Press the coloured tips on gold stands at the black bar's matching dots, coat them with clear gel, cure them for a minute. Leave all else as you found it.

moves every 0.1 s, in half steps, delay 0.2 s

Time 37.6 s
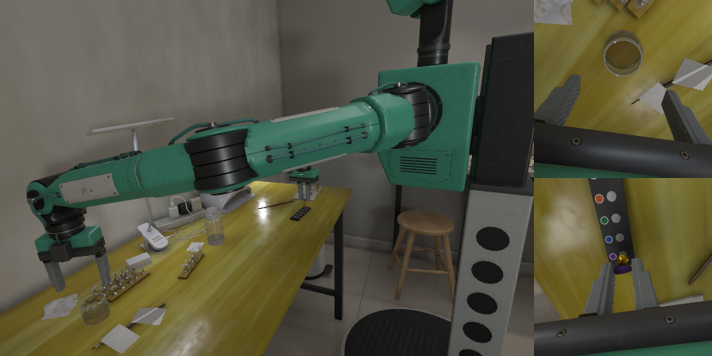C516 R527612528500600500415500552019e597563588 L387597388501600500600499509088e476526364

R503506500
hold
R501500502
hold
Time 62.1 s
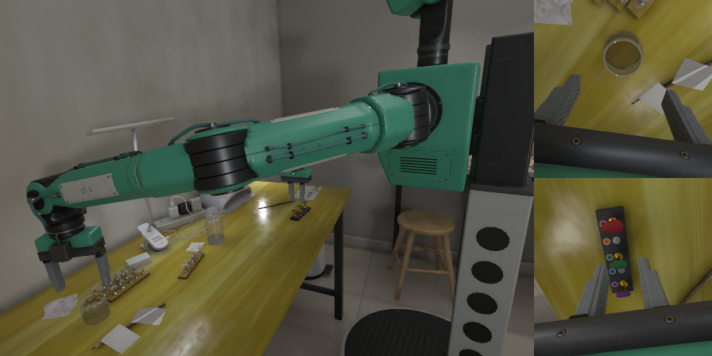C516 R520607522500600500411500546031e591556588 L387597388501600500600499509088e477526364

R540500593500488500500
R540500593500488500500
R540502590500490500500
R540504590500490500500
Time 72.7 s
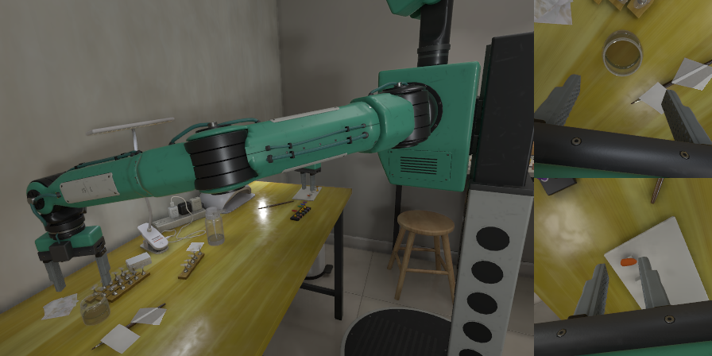C516 R534611556500600500427500568033e617553600 L387597388501600500600499509088e476527364

hold
hold
R502504499502504499500
R502512499502506499500
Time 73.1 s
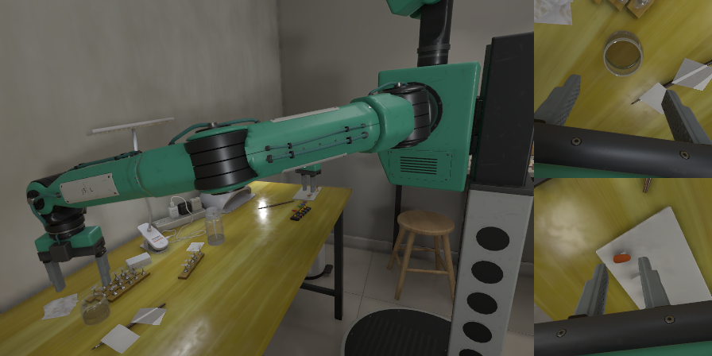C516 R535613558500600500428500570033e619553600 L387597388501600500600499509088e476527364

R502518499500504500500
R502520499
R502518499500502500500
R502512499
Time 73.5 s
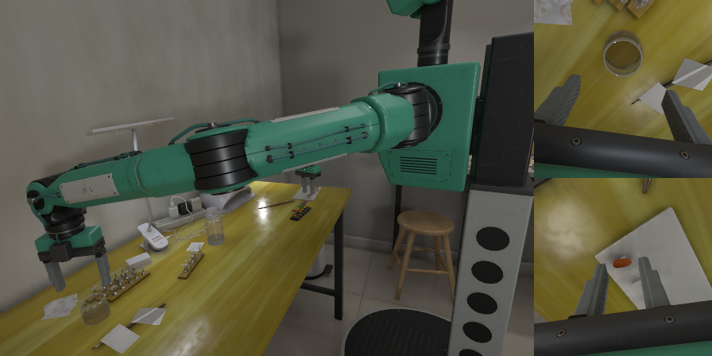C516 R535617558500600500431500572033e618555600 L387597388501600500600499509088e476527364

R503506500
R503502500
hold
R501498502501500502467
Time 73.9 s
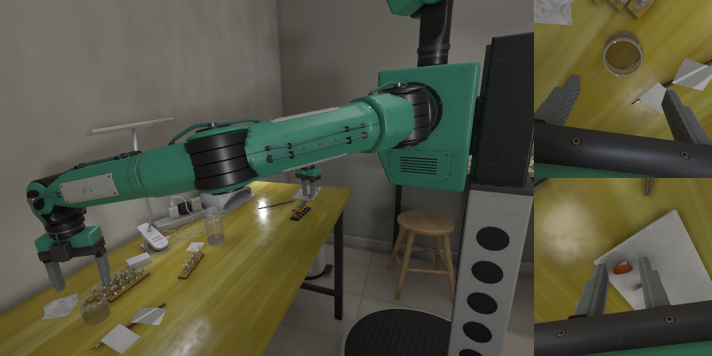C516 R535619558500600500431500572033e618556599 L387597388501600500600499509088e476527364

hold
hold
hold
hold
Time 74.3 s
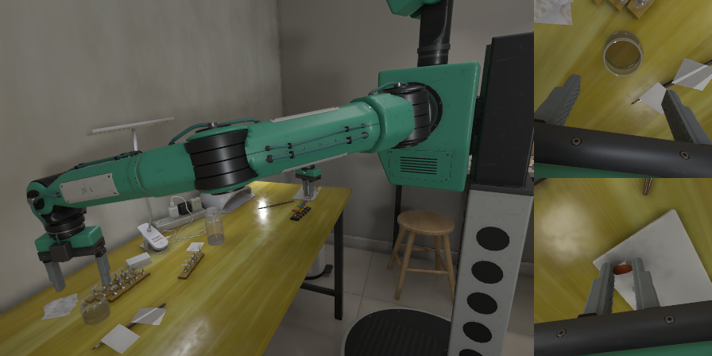C516 R534619558500600501431499572020e618556599 L387597388501600500600499509088e476527364

hold
R503488500
R504476502498498501500
R510468510498496501500
R517464522499494498500
R530470543499494498500
R540480560500492500500
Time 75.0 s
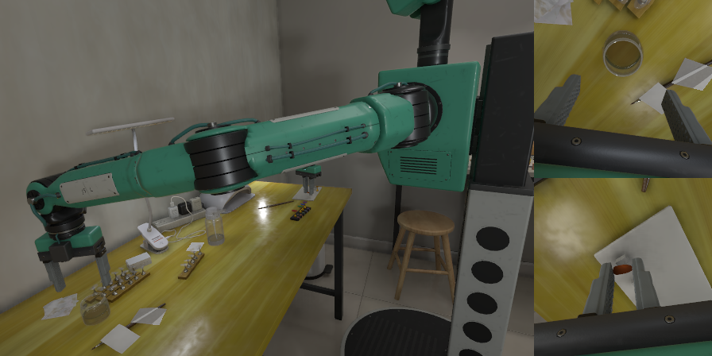C516 R535615559499600500430499571020e620554600 L387597388501600500600499509088e476527364

R544494565500492500500
R542504563500492500500
R536510551500494500500
R525512536501496502500e528490504
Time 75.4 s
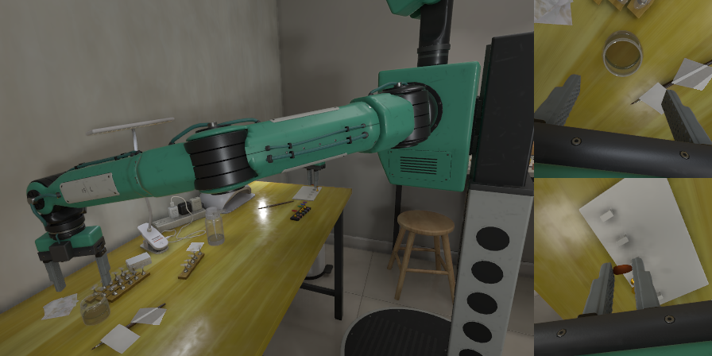C516 R544611572500600500425500567020e633549604 L387597388501600500600499509088e476527364

R514508519
hold
hold
hold
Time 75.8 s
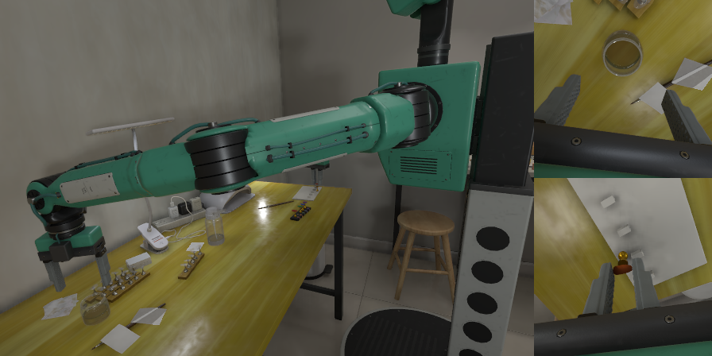C516 R548613579500600500424500565020e638547605 L387597388501600500600499509088e476527364

R503502500
R503506500
R503510500
R502510499
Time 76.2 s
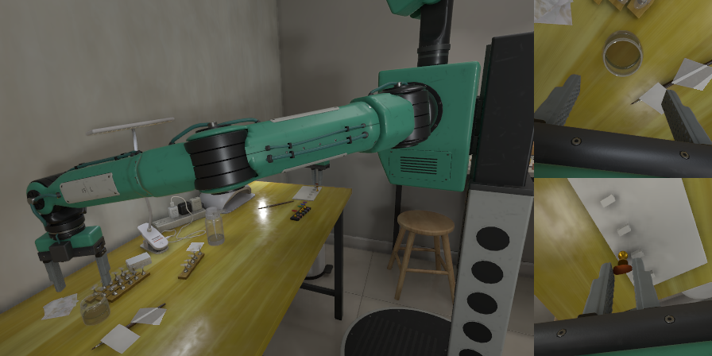C516 R548613579500600500424500565020e638547605 L387597388501600500600499509088e476527364

R502508499
R503506500
hold
hold
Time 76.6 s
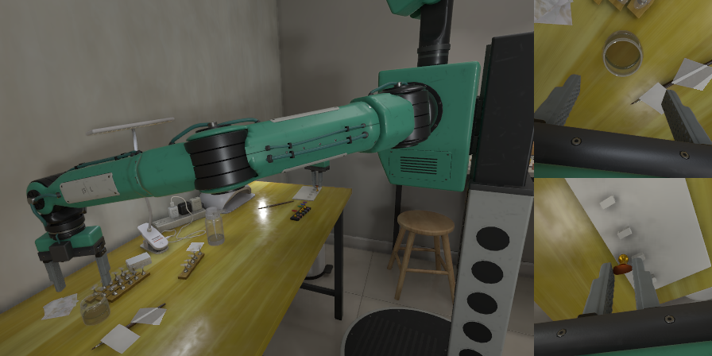C516 R548615579500600500424500565020e638548604 L387597388501600500600499509088e476527364

R503494500
R503482500499498498500
R500468500
R499458496500498500500
R493454480500496500500
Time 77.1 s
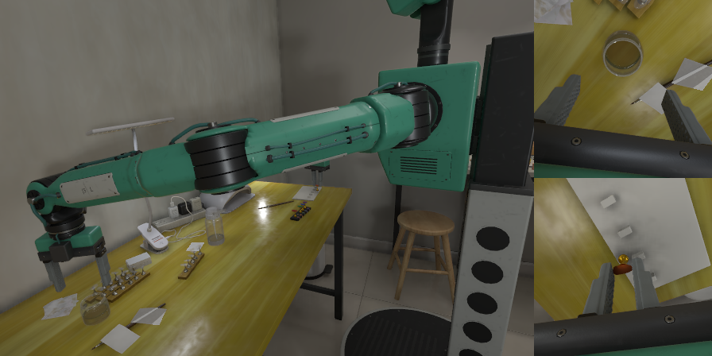C516 R548614579500600500423500564020e638548604 L387597388501600500600499509088e476527364

R484458462500496500500
R474470439500496500500
R466482421500496500500
R461492412500496500500e422512486
